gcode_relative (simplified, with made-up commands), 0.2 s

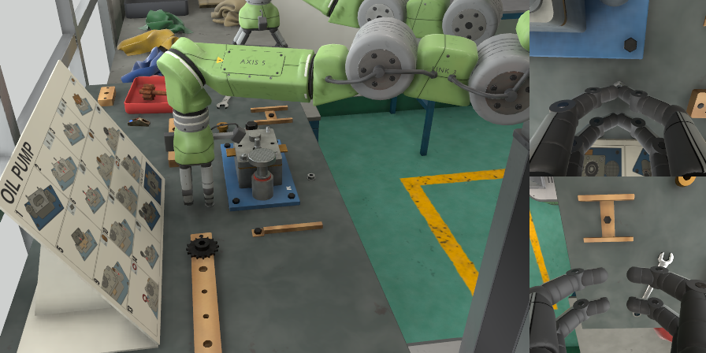R 445 -433 110, 0 0 -100, 100 1 0, 18, tips 18 -17 131, 18 17 130, -18 17 130, -18 -17 130. L 610 -17 23, 0 0 -100, -1 100 0, 0, tips 18 7 145, 18 -7 145, -18 -5 145, -18 5 145. Base. Camera 584 834 606, -10 -84 -54, -99 12 -2

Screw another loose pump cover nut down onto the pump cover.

T1 G91 G1 X0.0 Y0.0 Z0.0 A0.0 B0.0 C0.0 S18.1
T2 G91 G1 X0.2 Y-0.4 Z25.2 A0.1 B0.1 C-0.8 S0.0
